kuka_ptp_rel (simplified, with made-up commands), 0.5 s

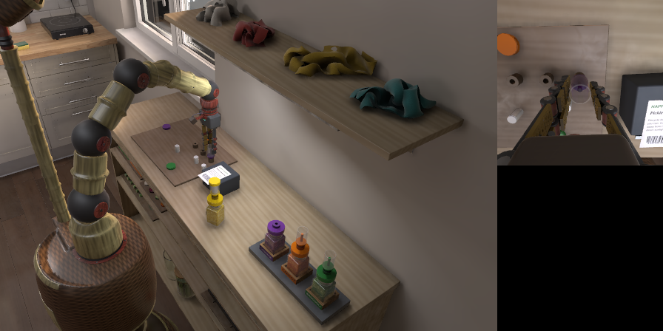R joints -18 17 27 80 0 56 18, 623 190 88, 0 0 -100, -1 -100 0, 32. Torso joints 130. Base. Camera -174 -1080 1112, 50 63 -60, 79 -61 2

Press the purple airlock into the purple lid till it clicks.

PTP_REL {A1 0.04, A2 -0.72, A3 -0.78, A4 -0.14, A5 0.00, A6 1.63, A7 -0.04}
GRIP(21.6)
